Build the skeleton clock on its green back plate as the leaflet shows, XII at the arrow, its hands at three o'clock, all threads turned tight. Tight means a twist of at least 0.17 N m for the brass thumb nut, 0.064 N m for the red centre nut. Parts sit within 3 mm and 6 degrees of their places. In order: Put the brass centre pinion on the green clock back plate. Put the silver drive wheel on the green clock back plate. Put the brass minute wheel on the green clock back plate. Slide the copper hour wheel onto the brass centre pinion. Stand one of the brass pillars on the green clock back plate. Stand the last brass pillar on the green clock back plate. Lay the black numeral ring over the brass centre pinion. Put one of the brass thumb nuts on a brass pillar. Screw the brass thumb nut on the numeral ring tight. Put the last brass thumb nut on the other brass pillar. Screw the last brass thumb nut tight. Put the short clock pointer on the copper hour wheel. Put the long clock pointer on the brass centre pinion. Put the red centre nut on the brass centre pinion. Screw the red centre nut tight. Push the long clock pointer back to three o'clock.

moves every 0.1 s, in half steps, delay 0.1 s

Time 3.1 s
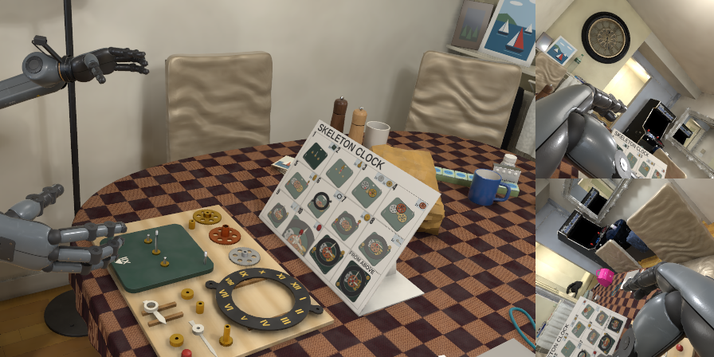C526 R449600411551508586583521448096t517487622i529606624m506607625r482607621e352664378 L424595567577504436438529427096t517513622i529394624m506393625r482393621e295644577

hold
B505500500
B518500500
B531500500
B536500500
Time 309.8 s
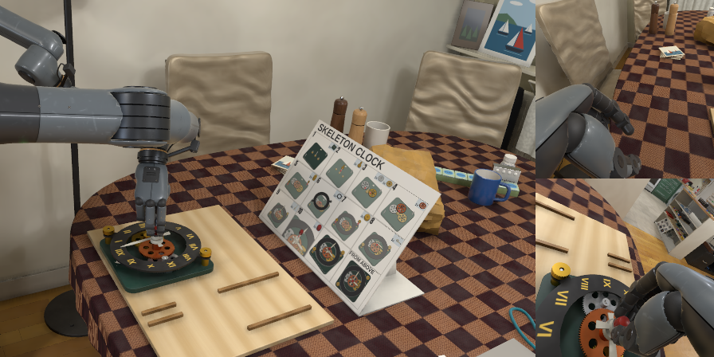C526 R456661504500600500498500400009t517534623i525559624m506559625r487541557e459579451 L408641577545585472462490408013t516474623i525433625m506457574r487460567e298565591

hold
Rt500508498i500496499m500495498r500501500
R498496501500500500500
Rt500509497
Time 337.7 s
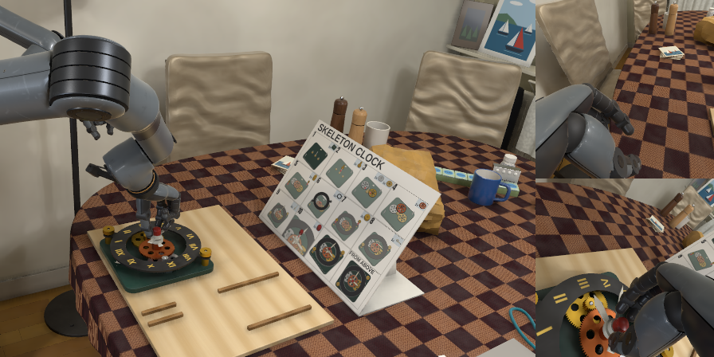C526 R455661504501600500545500589024t517527624i525567625m506567624r487540566e452554416 L408641576545584472461490408013t516474623i525433625m506457574r487460567e298565591

hold
hold
R501502497
hold
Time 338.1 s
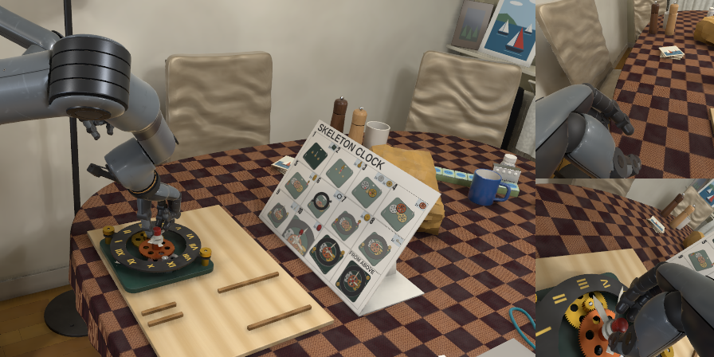C526 R456661504500600500545500589024t517527624i525567625m506567624r487540566e452554416 L408641576545584472461490408013t516474623i525433625m506457574r487460567e298565591

hold
Rt500501500i500499500m500499500
R500502500t500505500i500495500m500495500
R500502500500502500500
R500500500500504500500t500505500i500495500m500495500e501512490
R498498501500504500500t500504500i500495500m500495500
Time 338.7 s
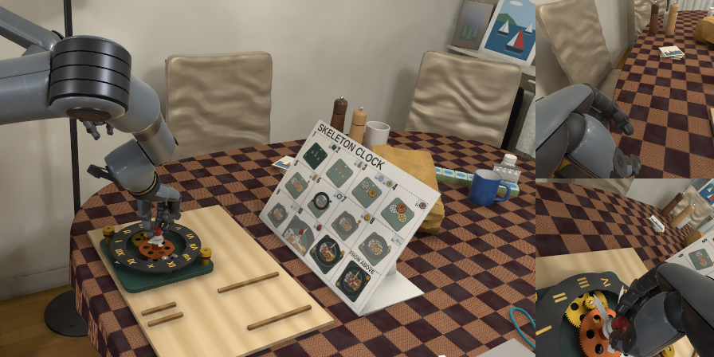C526 R456661504500600500546500589017t517530624i525563625m506563624r487540566e452554416 L408641576545584472461490408013t516474623i525433625m506457574r487460567e298565591

R499500498500512500500t500499500i500495500m500495500
R497502499500546500500t500499500i500499500m500495500
R498502501500580500500t501512497i500494498m500495498r500500499
R498500501502600499500t503525491i499488495m500490494r500500497e525520566
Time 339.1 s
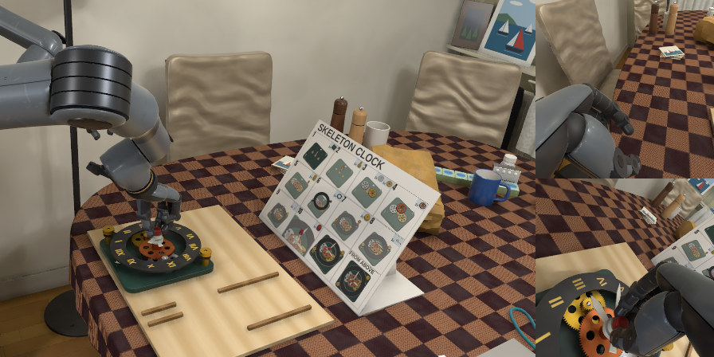C526 R455661504500600499559501580013t517531624i525560625m506559625r487540566e453557415 L408641576545584472461490408013t516474623i525433625m506457574r487460567e298565591

R498500501503608498500t504533485i499484493m500485491
R501498502502610496500t504530486i499484493r500500497
R501496502501610497500t504530486i499483493r500500497
R501496502501610497500e507528591
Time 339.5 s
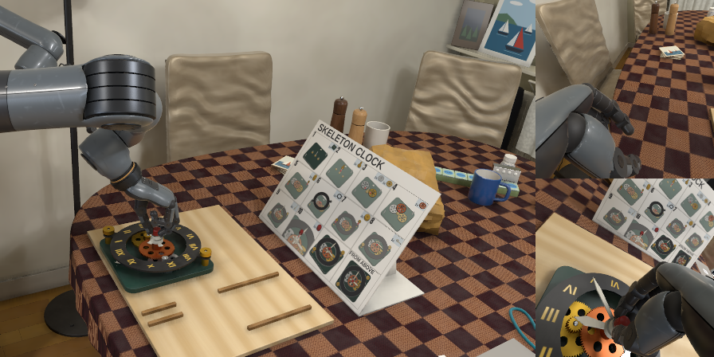C526 R455662504499600501599501516007t517535623i525559624m506558624r487540563e458563431 L408641577545585472462490408013t516474623i525433625m506457574r487460567e298565591

R501496502502610499500r500500497e500524583
R503496501502610499500
R502496499500610500500r500501497
R502496499500610500500
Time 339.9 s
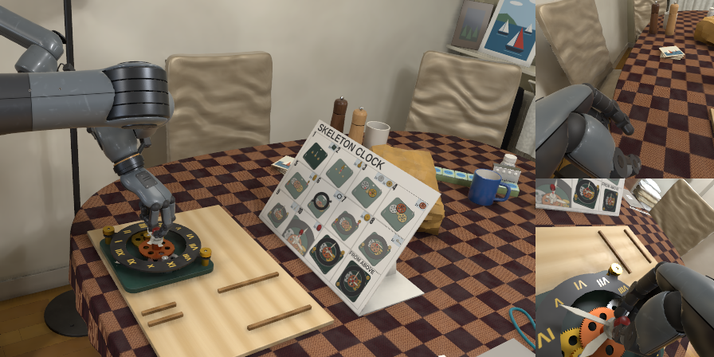C526 R456662504500600501579501438007t516535623i525558624m506558624r487541560e459570447 L408641577545584472462490408013t516474623i525433625m506457574r487460567e298565591

R502496499502608499500
R502496499502608499500t505530486m500486493r500501498
R501496497502606499500e502528496
R499496498502572499500
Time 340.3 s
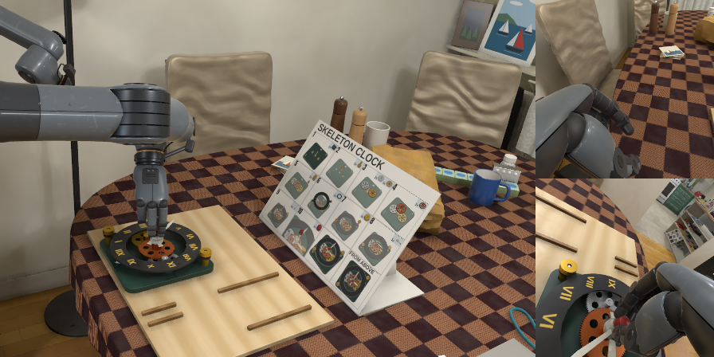C526 R456662504500600500508500400007t516535623i525559624m506558624r487542557e459579452 L408641577545585472462490408013t516474623i525433625m506457574r487460567e298565591

R499496498502528499500
Rt505529487i499484494r500501500
Rt505523491i499488496m500489496
Rt504521492i499489496m500490496
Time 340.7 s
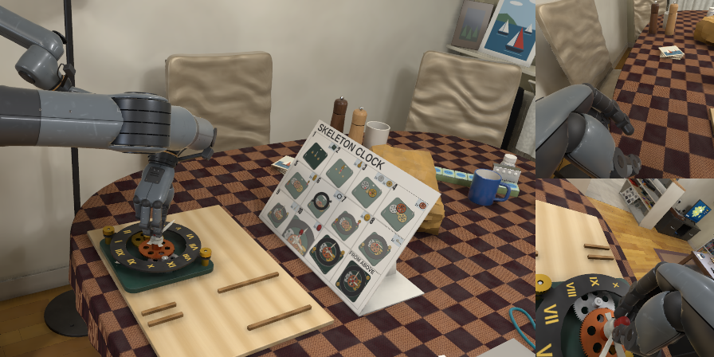C526 R456662504500600500476500403007t516535623i525558624m506558624r486543556e459581451 L408641576545585472461490408013t516474623i525433625m506457574r487460567e298565591

Rt502509497i500495498m500496498
Rt499500500i500500499m500500499r500499500
R498496501500496500500t500499500i500501500m500501500
R498496501500490500500t500499500i500502500m500502500
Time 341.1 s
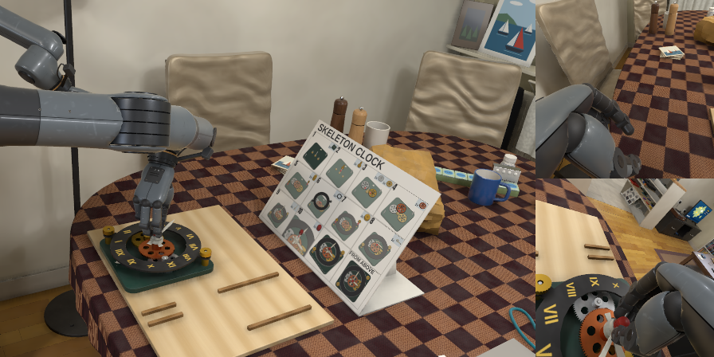C526 R456662504500600500477500403009t516533623i525559624m506559624r486543556e459581451 L408641576545585472461490408013t516474623i525433625m506457574r487460567e298565591

R498498501500462500500t500499500i500502500m500502500
R498498501500428500500t500496499i500504499m500504499
R497498499498410501500t500494500i501506500m500507500r500499505
R497500499498406501500t501495500i501506500m500507500r500498506
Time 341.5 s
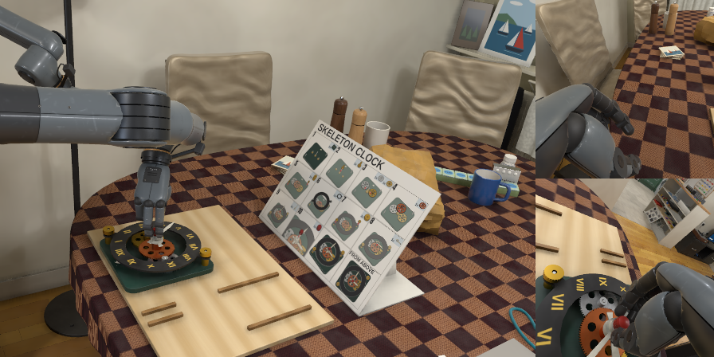C526 R456662504500600500506500400015t516531623i525563624m506562624r486542556e459578452 L408641576545585472461490408013t516474623i525433625m506457574r487460567e298565591

R497500499497406499500i500503500m500503500r500498507
R498500501497406499500r500499505
R500500500498406501500i500499500m500499500r500500504
R499498498498406501500
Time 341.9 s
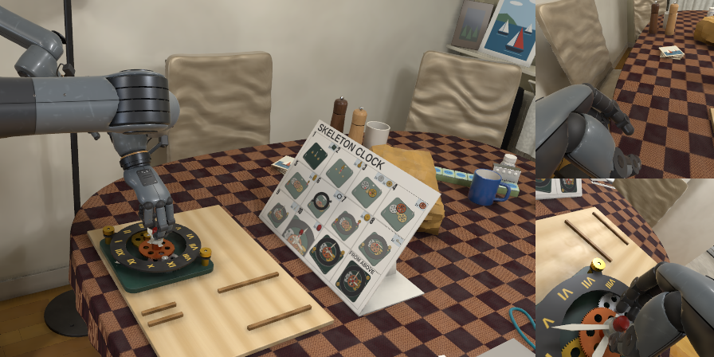C526 R456662504500600500570500428025t517527623i525568624m506568624r487540564e459571449 L408641576545584472461490408013t516474623i525433625m506457574r487460567e298565591

R499498498498406501500
R499498498498410501500r500500501e496464442
R499498498500438500500
hold
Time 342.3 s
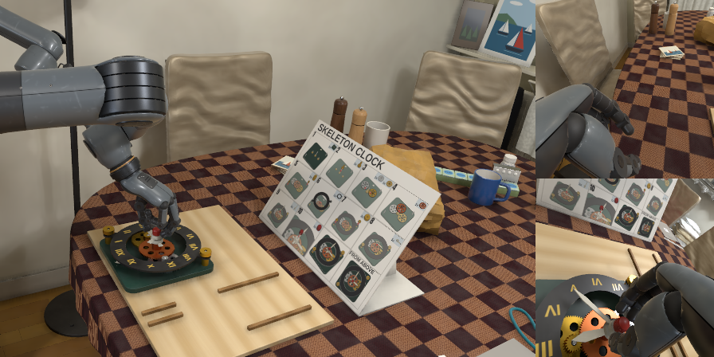C526 R456662504500600499600500491024t517526623i525567624m506567624r487540566e459564438 L408641576545584472461490408013t516474623i525433625m506457574r487460567e298565591

hold
hold
R500500500500500500500
R499500498t500501500m500499500
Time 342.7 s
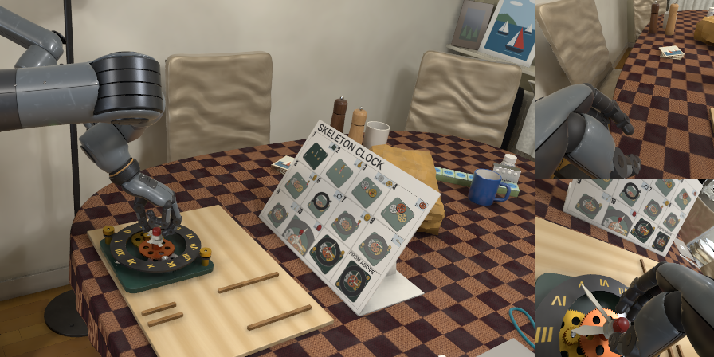C526 R456661504500600500600500501024t517526623i525567624m506567624r487540567e459563435 L408641577545584472462490408013t516474623i525433625m506457574r487460567e298565591

Rt500504500i500496500m500496500
R500500500500502500500
R500500500t500504500i500496500m500496500
R500500500500502500500t500504500i500496500m500496500
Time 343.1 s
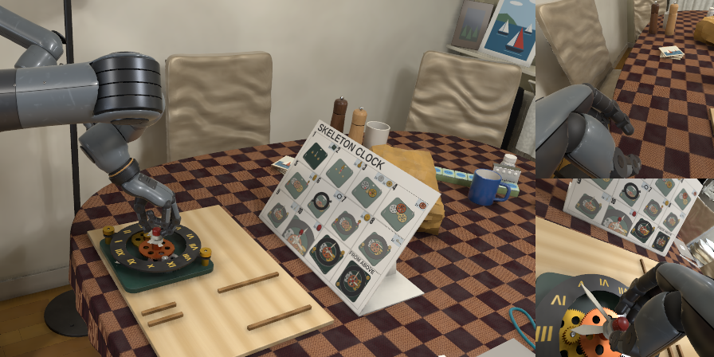C526 R455661504500600500600500501019t517529623i525564624m506564624r487540567e459563436 L408641576545584472461490408013t516474623i525433625m506457574r487460567e298565591

R499500498500504500500i500496500m500496500
R500500500500508500500t500504500i500496500m500496500
R500500500500534500500t500499500i500501500m500498500
R501500502500564500500t501509497i500495498m500496498r500500499
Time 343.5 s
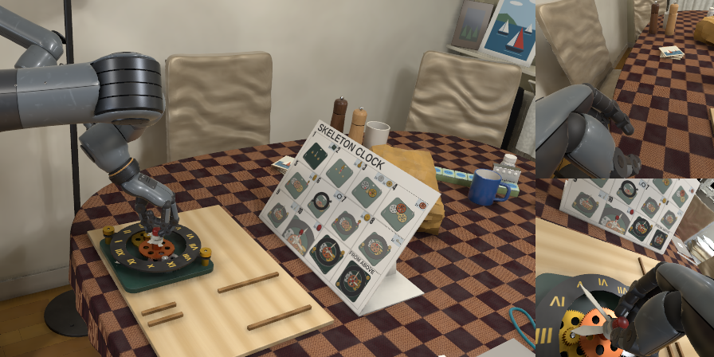C526 R455661504500600500600500498012t517532624i525561625m506560625r487540567e459563436 L408641576545584472461490408013t516474623i525433625m506457574r487460567e298565591

R501500502502580499500t503522492i499489496m500491496r500500497
R501500502502584499500t504532486i499484494m500486493
R500500500502584499500m500486493r500500497e499530542
R500500500502584499500t507530486i499485494m500485492r500500497
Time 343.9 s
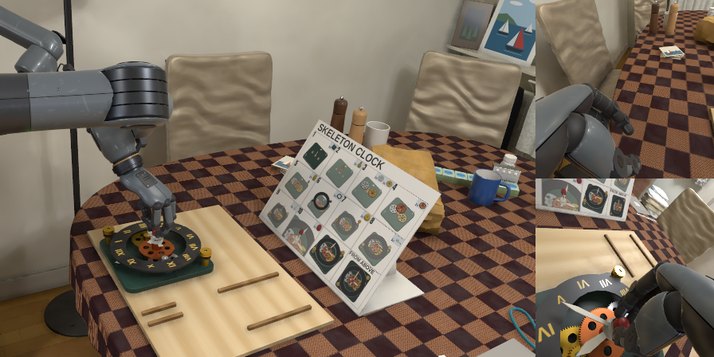C526 R456662504500600500584500446008t515535623i525559624m506560624r487540564e459569446 L408641577545584472462490408013t516474623i525433625m506457574r487460567e298565591

R499500498500584500500r500500497
R499500498500580500500t509528488i499486495r500500497
R496500498502554499500t509522491i499489496m500488494r500500497
R497500499502522499500t510525490i499487496m500487494
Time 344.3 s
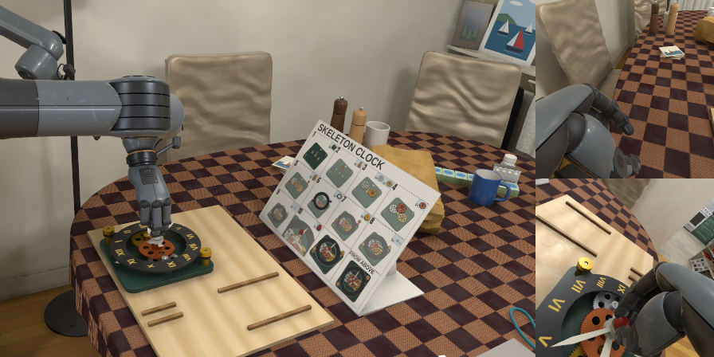C526 R456662504500600499538500407008t512535622i525559624m506560624r487540561e459576452 L408641577545585472462490408013t516474623i525433625m506457574r487460567e298565591

Rt511528488i499485494m500485493r500501498
Rt510529487i499485494r500501498
Rt509525490i499487495m500487494r500501499
R497500499501500502500t504511497i500494498m500494498
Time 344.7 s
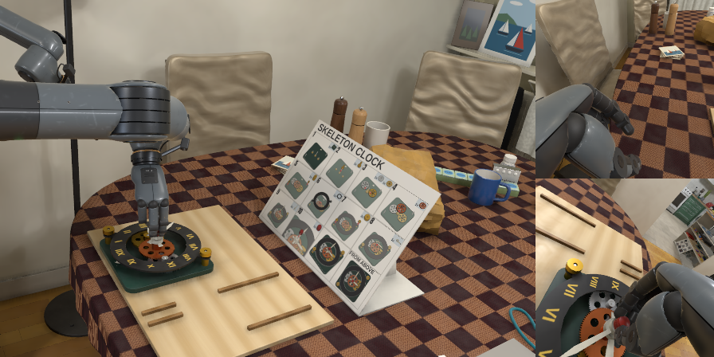C526 R456662504500600500528500404007t514535622i525559624m506559624r487541558e459577452 L408641576545585472461490408013t516474623i525433625m506457574r487460567e298565591

Rt499500500i500501500m500501500r500499501
Rt500499500
Rt500499500i500502500m500502500
Rt501498500i500502500m500502500
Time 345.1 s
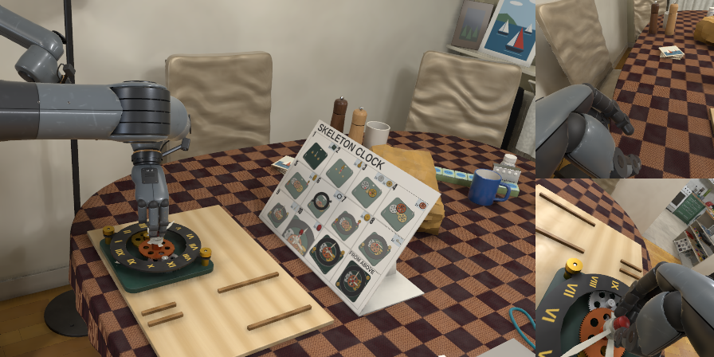C526 R456662504500600500527500404011t513534623i525561625m506561624r487540558e459577451 L408641576545585472461490408013t516474623i525433625m506457574r487460567e298565591

Rt500496500i500504500m500504500r500500501
R499498498t502492500i501508500m500507500r500500504
Rt502493500i501508499r500500506
Rt503495500i500504499r500500506
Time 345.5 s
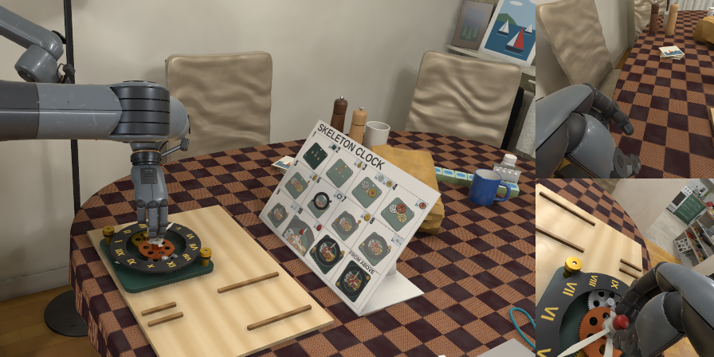C526 R455662504500600500528500404020t514529623i525566625m506565624r487540560e459577451 L408641576545584472461490408013t516474623i525433625m506457574r487460567e298565591

Rt502498501i500501500r500500504
Ri500499500
Rr500500501
Ri500499500r500500501
hold
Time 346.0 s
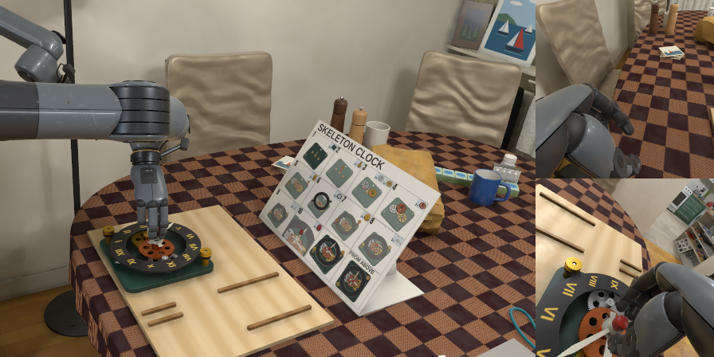C526 R456662504500600500528500404028t517524624i526569624m506569624r487540566e459577451 L408641576545584472462490408013t516474623i525433625m506457574r487460567e298565591

hold
R500494500
R500486500
R500480500500496500500
R498476501501492502500
R498476504505486504500
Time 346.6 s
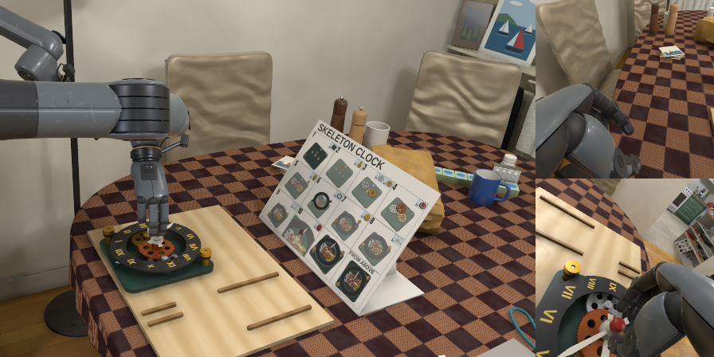C526 R456659504500600500529500404028t517525624i526569624m506569624r487540567e459575451 L408641576545584472461490408013t516474623i525433625m506457574r487460567e298565591

R499480503508480505500
R499488503509474507500
R499496505510472508500
R499498505512470509500
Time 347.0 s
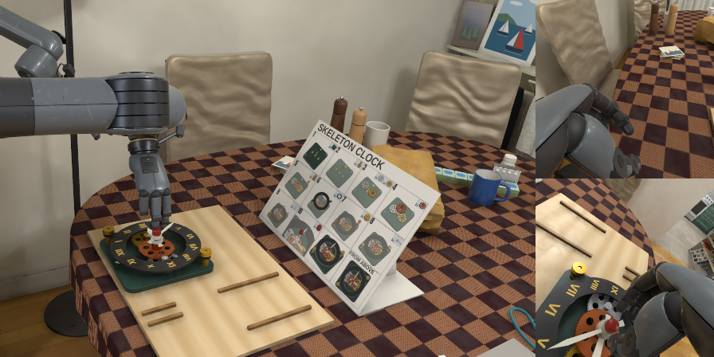C526 R455655505496600505542506410028t517525624i526569624m506569624r487540567e460572447 L408641576545584472461490408013t516474623i525433625m506457574r487460567e298565591

R499498505512468509500
R499498505511468510500
R499498505510470508500
R500498504510474506500
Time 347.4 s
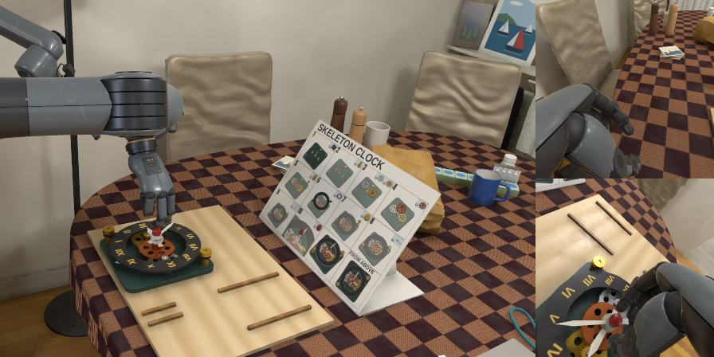C526 R455654506487598512561517423028t517525624i526569624m506569624r487540567e460570441 L408641576545584472461490408013t516474623i525433625m506457574r487460567e298565591

R499498503509478507500
R499500503506486506500
R501500502504492502500
hold
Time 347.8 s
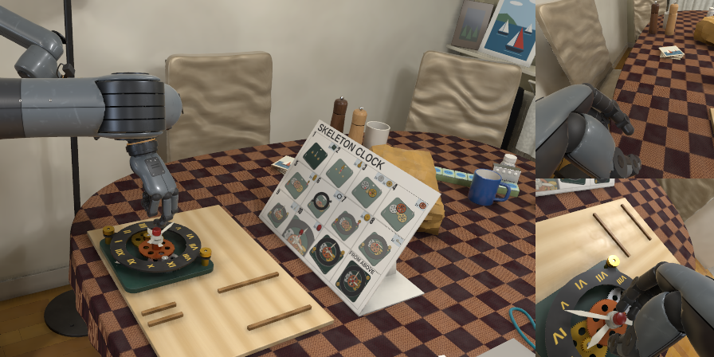C526 R454654507480597515572525435028t517525624i526569624m506569624r487540567e460569436 L408641576545584472461490408013t516474623i525433625m506457574r487460567e298565591

hold
hold
Rt500496501i500505502m500496498
Rt500485502i502517503m500484487
Rt500472500i503528501m500478471
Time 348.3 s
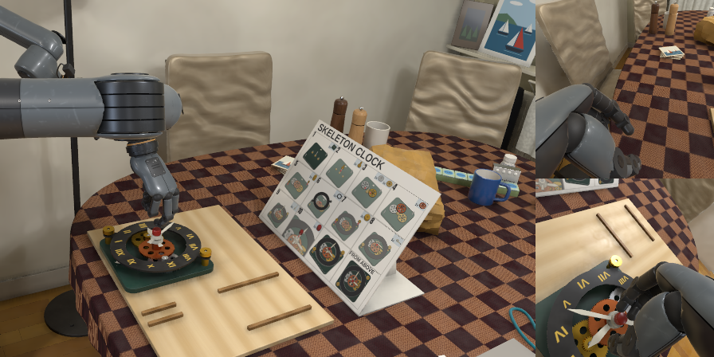C526 R454654508480597516573525436029t517524624i526570625m506568624r487540567e460569435 L408641576545584472462490408013t516474623i525433625m506457574r487460567e298565591

Rt501469498i503528498m500481460
Rt500477496i502519496m500491466
Rt500488497m500497484
Rm500499494
